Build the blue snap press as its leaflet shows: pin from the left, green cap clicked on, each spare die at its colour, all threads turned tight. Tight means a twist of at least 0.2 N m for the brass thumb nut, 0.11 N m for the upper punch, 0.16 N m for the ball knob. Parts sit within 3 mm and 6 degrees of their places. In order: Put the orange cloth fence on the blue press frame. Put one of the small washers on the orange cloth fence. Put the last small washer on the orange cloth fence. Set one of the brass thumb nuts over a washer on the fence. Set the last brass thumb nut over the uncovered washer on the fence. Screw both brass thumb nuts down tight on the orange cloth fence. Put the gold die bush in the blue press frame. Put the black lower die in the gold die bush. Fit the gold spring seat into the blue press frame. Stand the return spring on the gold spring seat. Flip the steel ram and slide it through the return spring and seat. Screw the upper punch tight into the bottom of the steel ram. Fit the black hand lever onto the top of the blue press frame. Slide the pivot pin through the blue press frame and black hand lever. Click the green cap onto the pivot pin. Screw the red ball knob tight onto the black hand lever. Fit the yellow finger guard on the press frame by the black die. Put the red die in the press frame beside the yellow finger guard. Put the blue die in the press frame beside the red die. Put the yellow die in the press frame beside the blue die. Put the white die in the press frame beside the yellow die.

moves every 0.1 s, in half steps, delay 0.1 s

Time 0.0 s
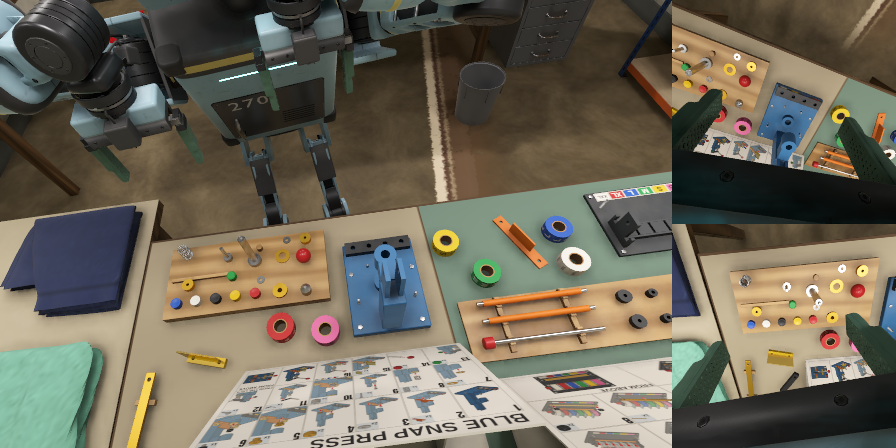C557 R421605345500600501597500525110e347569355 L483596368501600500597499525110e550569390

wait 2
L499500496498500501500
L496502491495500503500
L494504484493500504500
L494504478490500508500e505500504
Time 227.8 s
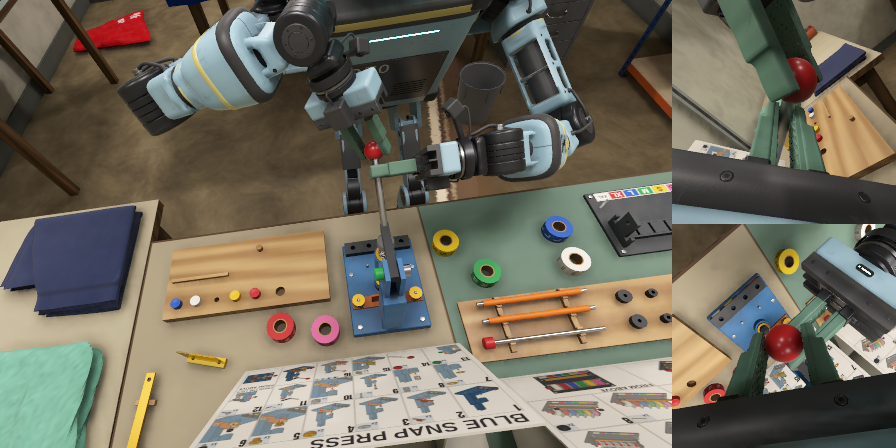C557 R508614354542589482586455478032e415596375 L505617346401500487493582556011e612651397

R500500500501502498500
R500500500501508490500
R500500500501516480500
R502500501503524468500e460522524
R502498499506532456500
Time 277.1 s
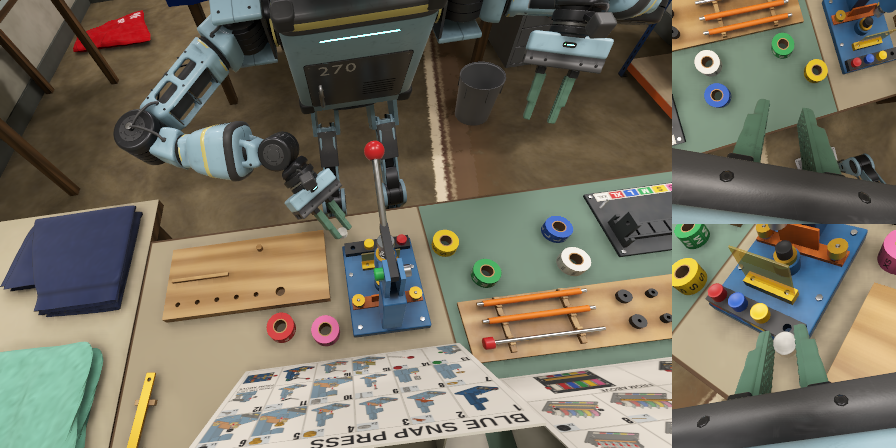C557 R490668347555566448430502429020e384632392 L578617369481585451407500536028e642605439

R529506470
R528512472498500499500
R519516484
R508514494
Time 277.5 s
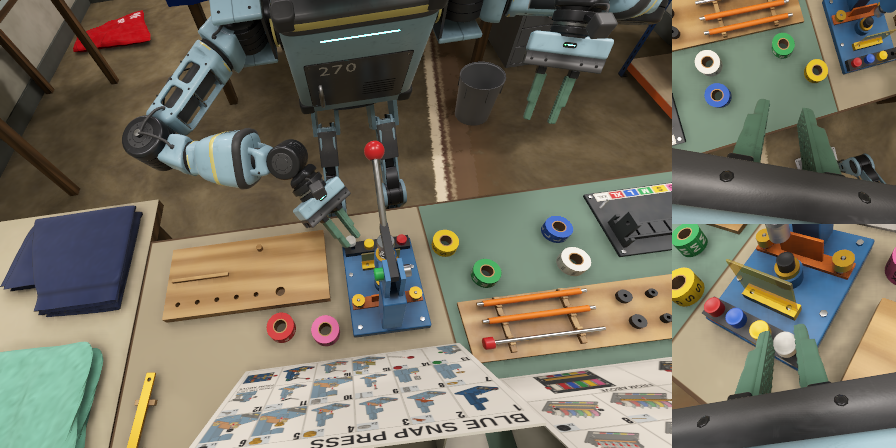C557 R495670342555565448430502429020e390635388 L578617369481585451407500536028e642605439

R501510498
R498510499
R499510502
hold
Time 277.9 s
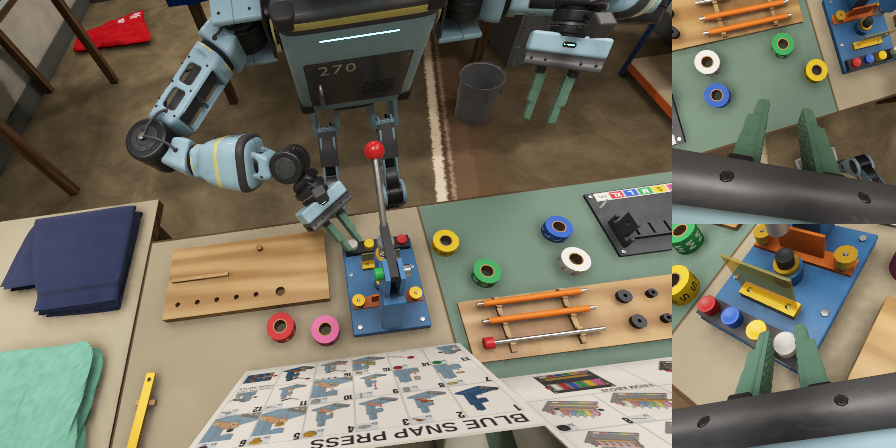C557 R495673342555565448430502429020e390636388 L578617369481585451407500536028e642605439

hold
R500500500
hold
R500502500
R500508500
R500514500
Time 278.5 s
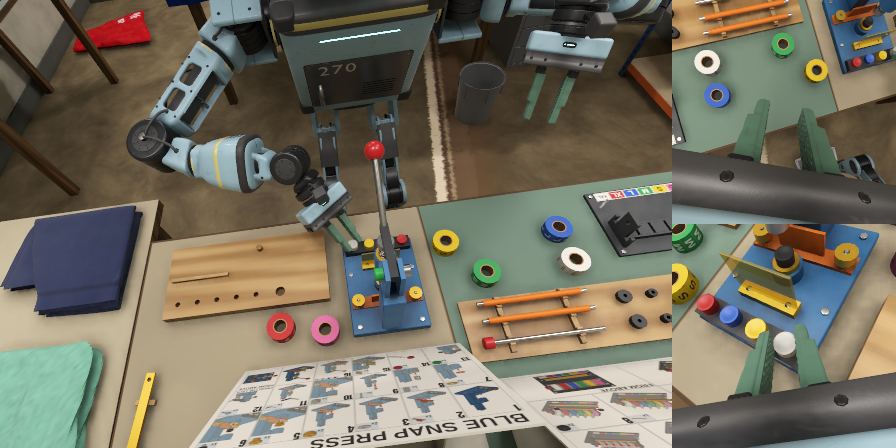C557 R495673342555565448430502429020e390636389 L578617369481585451407500536028e642605439

hold
R500506500500500500510
R500506500502500501509
hold
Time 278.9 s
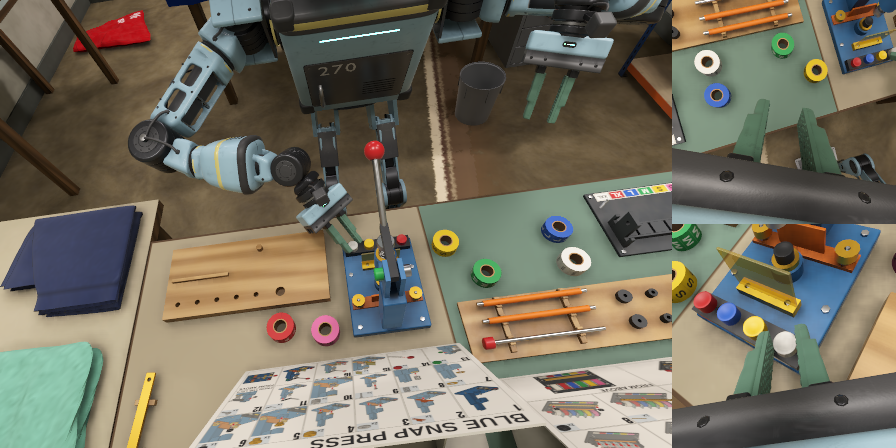C557 R495675342555565448430502429030e390637389 L578617369481585451407500536028e642605439

hold
hold
hold
R489482509e487484503
R476464520500500500540e473472509
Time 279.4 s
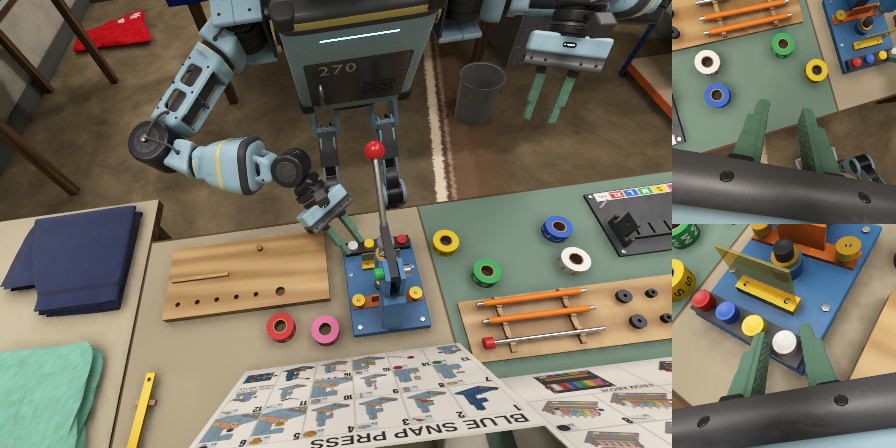C557 R495673343555565448430502429029e389636389 L578617369481585451407500536028e642605439

R454448523e454462523
R436440522e441452536
R422436518e431444550
R419440517498500499500e432446560
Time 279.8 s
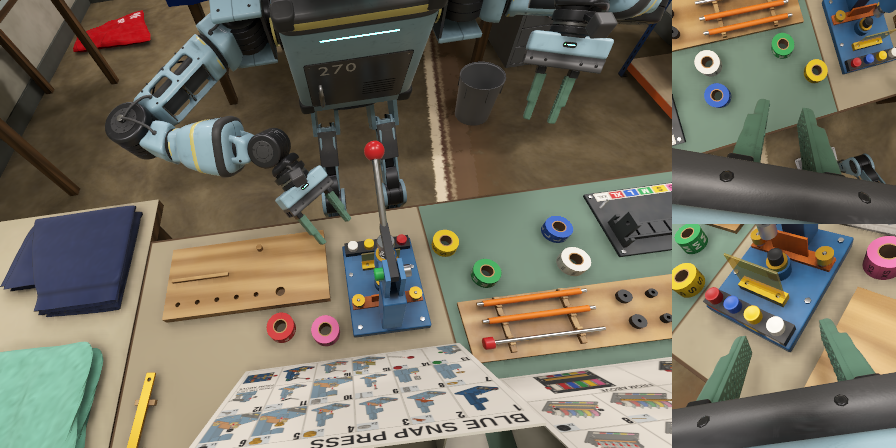C557 R482661347555565448430502429069e377626397 L578617369481585451407500536028e642605439

R420440513
R424444513499498502500
R439454510
R459470507
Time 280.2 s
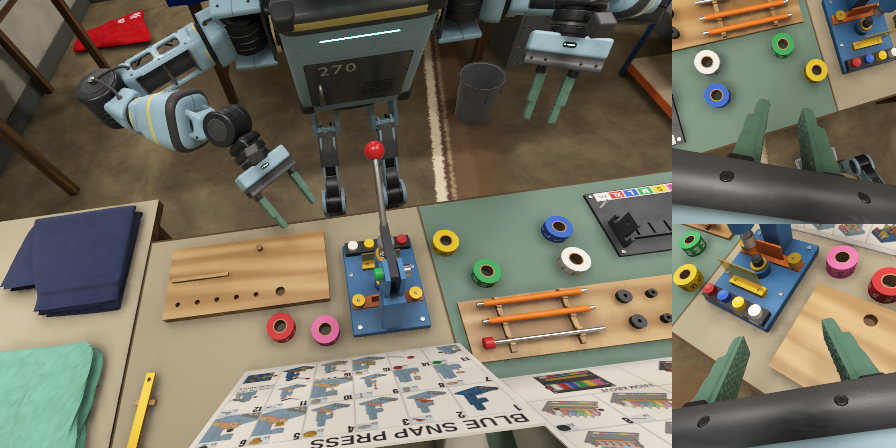C557 R466649350555565447430501428069e365616410 L578617369481585451407500536028e642605439

R479486502
hold
hold
hold
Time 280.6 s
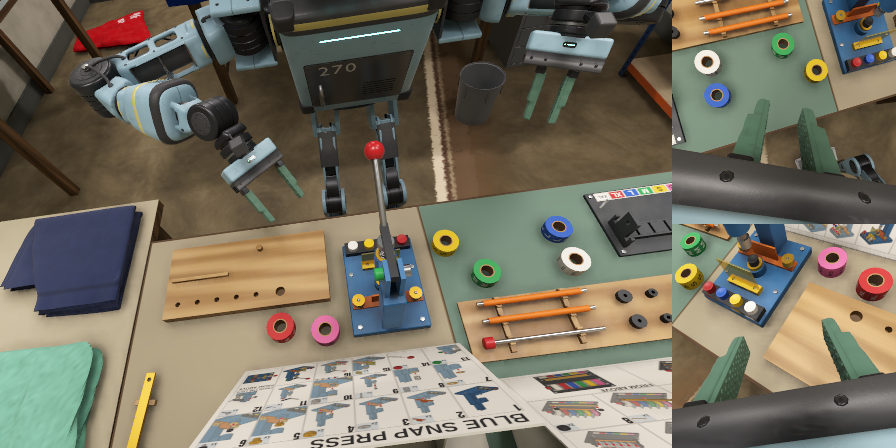C557 R463647350555565448431501428069e363615413 L578617369481585451407500536028e642605439

R500500500
hold
hold
hold
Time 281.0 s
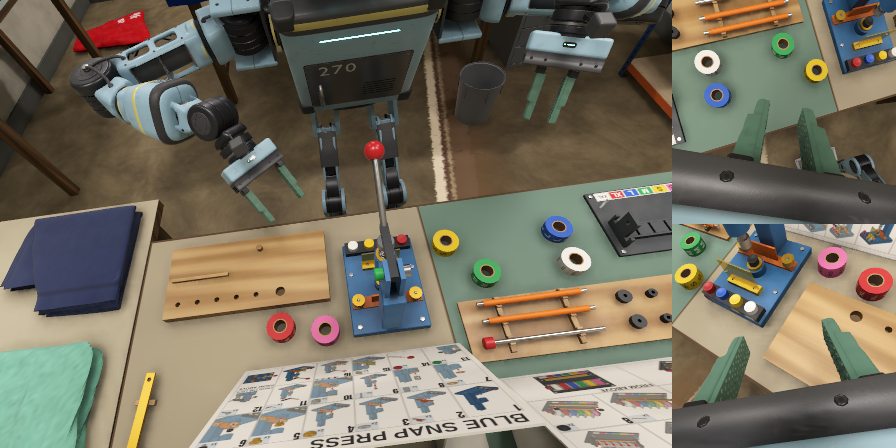C557 R463647351555565448431501428069e363615413 L578617369481585451407500536028e642605439

hold
hold
hold
hold
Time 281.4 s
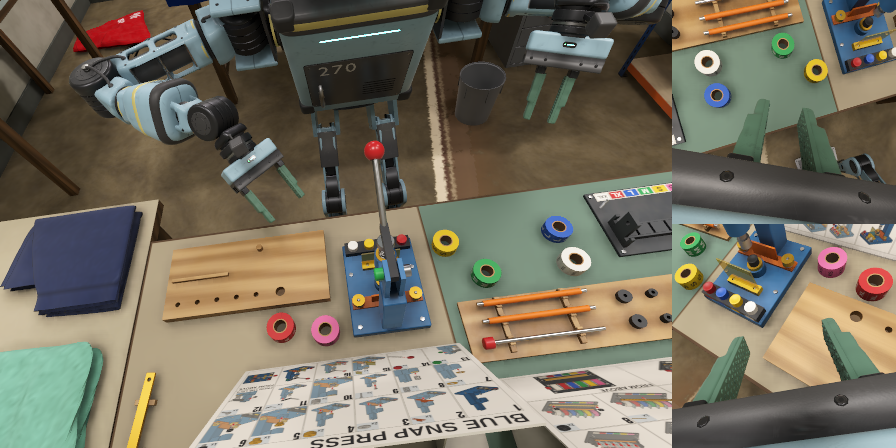C557 R463647350555565448431501428069e363615413 L578617369481585451407500536028e642605439

done
